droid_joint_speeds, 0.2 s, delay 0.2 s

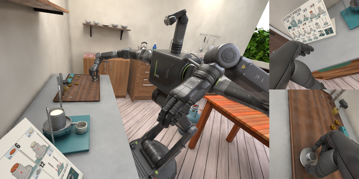R joints 31 84 -46 47 137 -71 -94, 337 -672 33, 0 0 -100, 76 65 0, 26, tips 15 18 124, 15 75 125, 6 43 74, -10 40 67, -21 39 60. L joints 98 93 -62 131 89 -85 38, 343 365 295, 0 0 -100, -100 1 0, 96, tips 15 12 123, 21 -106 124, 4 -106 125, -13 -107 122, -28 -104 102. Torso joints 272. Base. Camera 657 587 535, -50 -76 -42, -86 49 13

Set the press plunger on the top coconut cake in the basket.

[0.00, 0.00, 0.00, 0.00, 0.00, 0.00, 0.00, 0.81, 0.000, 0.020, 0.000, 0.000, -0.016, 0.000, 0.000, 0.000, 0.000, 0.000, 0.000, 0.000, 0.000, 0.000, 0.000, 0.00, 0.00, 0.00, 0.00, 0.00, 0.00, 0.00, 0.00, 0.000, 0.000, 0.000, 0.000, 0.000, 0.000, 0.000, 0.000, 0.000, 0.000, 0.000, 0.000, 0.000, 0.000, 0.000, 0.000, 0.000, 0.000, 0.00]
